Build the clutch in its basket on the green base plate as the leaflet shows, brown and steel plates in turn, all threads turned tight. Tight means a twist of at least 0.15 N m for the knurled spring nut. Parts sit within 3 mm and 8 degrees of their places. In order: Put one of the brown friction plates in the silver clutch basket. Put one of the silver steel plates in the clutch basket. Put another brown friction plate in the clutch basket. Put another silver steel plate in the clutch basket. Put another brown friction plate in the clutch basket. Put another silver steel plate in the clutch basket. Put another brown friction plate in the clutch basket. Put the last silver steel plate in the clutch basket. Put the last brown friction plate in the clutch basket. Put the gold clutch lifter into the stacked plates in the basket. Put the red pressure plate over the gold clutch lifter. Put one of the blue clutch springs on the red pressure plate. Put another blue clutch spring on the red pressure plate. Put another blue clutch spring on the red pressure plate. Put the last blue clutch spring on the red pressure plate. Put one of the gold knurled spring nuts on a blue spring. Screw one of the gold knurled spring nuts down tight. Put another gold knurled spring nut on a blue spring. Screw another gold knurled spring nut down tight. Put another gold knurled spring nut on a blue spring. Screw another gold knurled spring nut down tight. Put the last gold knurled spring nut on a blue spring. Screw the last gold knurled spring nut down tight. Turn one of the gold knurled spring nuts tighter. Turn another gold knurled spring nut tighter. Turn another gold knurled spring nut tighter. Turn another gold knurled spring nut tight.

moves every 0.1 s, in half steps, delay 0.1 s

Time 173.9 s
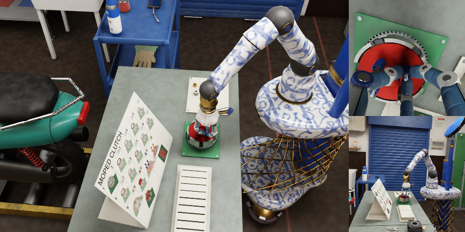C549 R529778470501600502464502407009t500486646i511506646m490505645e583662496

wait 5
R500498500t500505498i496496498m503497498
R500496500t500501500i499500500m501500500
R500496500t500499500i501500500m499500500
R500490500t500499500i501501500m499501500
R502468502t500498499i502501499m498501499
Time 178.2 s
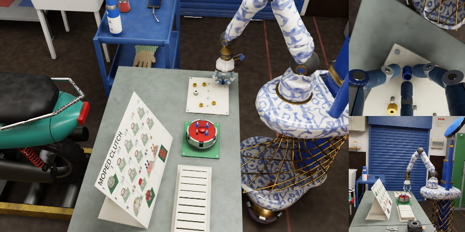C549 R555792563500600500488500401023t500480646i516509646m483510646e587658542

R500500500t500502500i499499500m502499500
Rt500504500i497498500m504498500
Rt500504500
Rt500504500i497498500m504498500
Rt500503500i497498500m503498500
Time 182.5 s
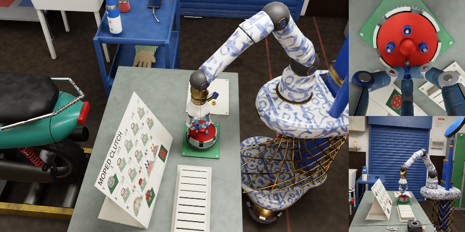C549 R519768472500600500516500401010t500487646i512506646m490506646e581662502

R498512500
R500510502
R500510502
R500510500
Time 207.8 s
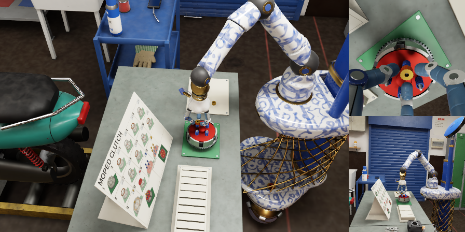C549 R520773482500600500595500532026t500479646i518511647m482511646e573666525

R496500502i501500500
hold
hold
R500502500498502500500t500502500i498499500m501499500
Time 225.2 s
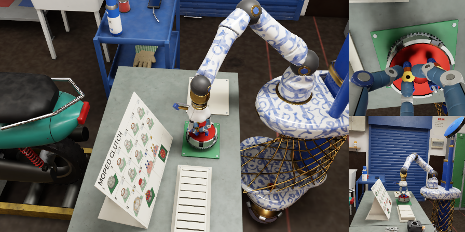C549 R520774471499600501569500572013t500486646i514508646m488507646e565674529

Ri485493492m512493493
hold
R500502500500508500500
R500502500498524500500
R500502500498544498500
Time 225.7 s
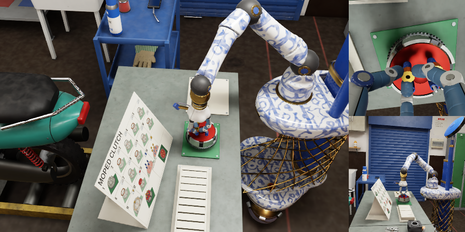C549 R520774471499600500572500569013t500486646i514508646m488507646e565674529

R500502500500566498500
R500504500500588498500
R502504500500608500500
R502502502500618500500
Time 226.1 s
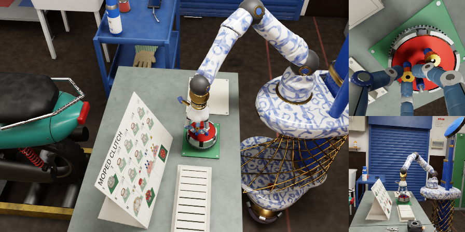C549 R519774471500600500594500533013t500486646i514508646m488507645e566672526

R502504502500620500500
R502504500500622500500
R502504500500622498500
R502504500500622498500
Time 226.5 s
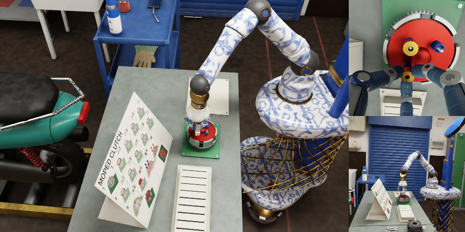C549 R519774471499600500580500440013t500486646i514507645m488506645e570668519

R504504500500622500500
R504504500502620500500t501511495m513495494
R504504500500620498500
R502504500500622498500
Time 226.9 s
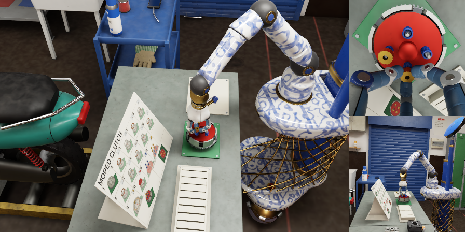C549 R519774472499600500516500401013t500486646i513508645m487506646e573666512

R502504500500622500500
R502504498500620500500
R502504498500622500500
R502504498500622500500
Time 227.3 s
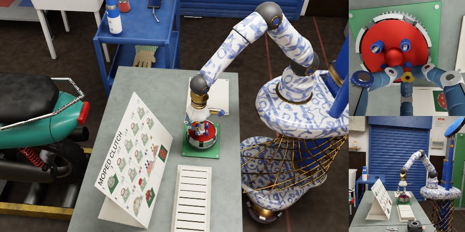C549 R519774472500600500427500432013t500486646i513508645m487507646e576664506

R502504498500622500500
R500504500500620500500
R500504500500620500500
R500504500500622500500
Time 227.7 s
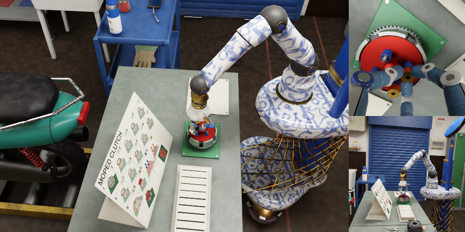C549 R520774472500600500400500503013t500486646i514508645m488507646e579664500

R500504500500622500500
R500504500502622500500
R498504502502622500500
R498504502500622500500
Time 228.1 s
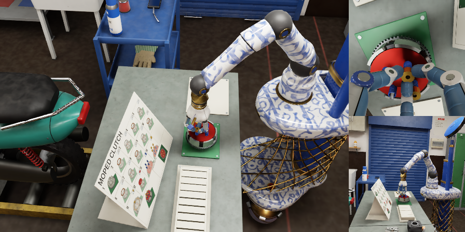C549 R520774471500600500447500585013t500486646i514508645m488507646e582664494

R498504502500622502500
R500504504502620500500
R500506504502620500500
R498506504502622500500
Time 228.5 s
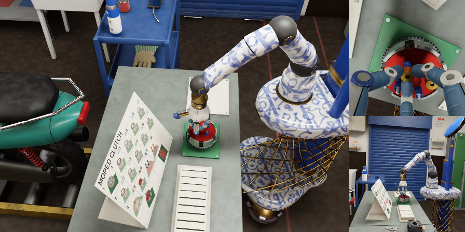C549 R520774471500600500531500595013t500486646i514507645m488507646e585665488

R500504506502622500500e510510472
R500506506502612500500
R500506506502596500500
R502506506502584500500e515524452
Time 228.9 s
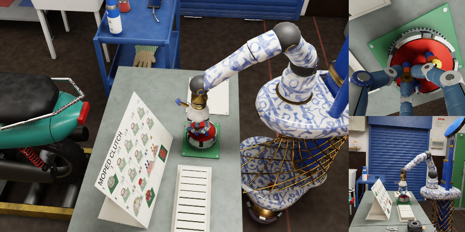C549 R519774471500600500591500541013t500486646i513507645m487506646e587667482

R502506506502566500500e521534436
R502504506502536500500i488492493m515496492e515528452
hold
hold
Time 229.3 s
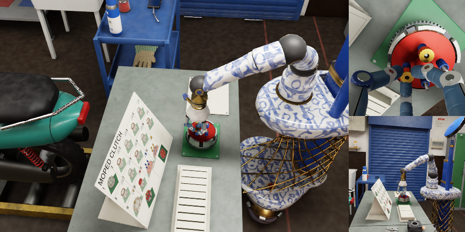C549 R519774471500600500600500504013t500486646i513507645m487506646e590672472

hold
R500500502500500500500
hold
R500500502
hold
R500500500500500500500
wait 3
R502502504500496500500t500508496i490494495m511496495
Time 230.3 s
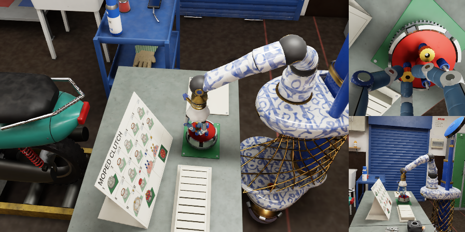C549 R519774471499600500600501504014t500486646i514508645m487507646e591672472

R502504508500488498500t500503499i497498499m504499499e500506494
R502500508500472498500t500499500i501500500m500501500e502506492
R502494506502450500500t500499500i502501500m500501500
R502492504500420500500t500499499i503501500m500502499
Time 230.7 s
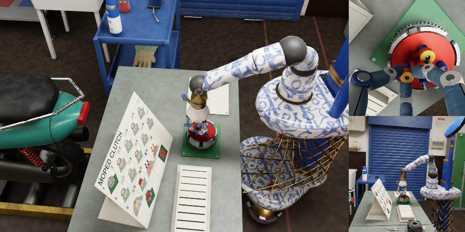C549 R519774471500600499599500514016t500485647i513509646m485506646e591673471

R500494502500396498500t500499499i503501500m500502499
R500494500500386498500t500498499i503501500m498502499
R502496498500384500500i501500500
R500498500498384500500
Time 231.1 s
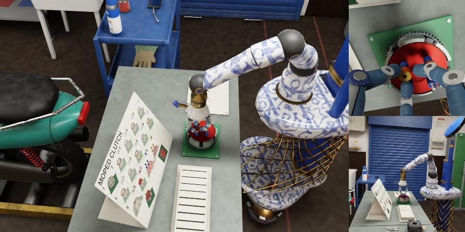C549 R519773472500600500567499574022t500481646i517509645m484509646e589670476

R500500500498384500500
R500500500498384500500t500499500
R500498500498384498500i500501500
R500498500500384498500i501501501m500500501
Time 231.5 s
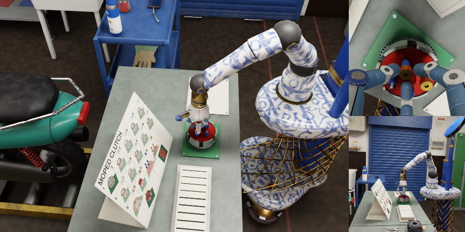C549 R520773472500600500489500599024t500480646i517509645m483510645e587666483

R500498500500386500500m499501501
R500498500498386500500t500499501
R500500500498384498500
R500500500500384500500i501500500
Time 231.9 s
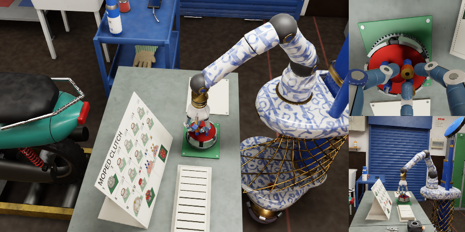C549 R520773472500600500418500557025t500479646i518510646m482510646e584664490

R500498500500384500500
R500498500500384498500
R500500500500384498500
R500500500498386500500
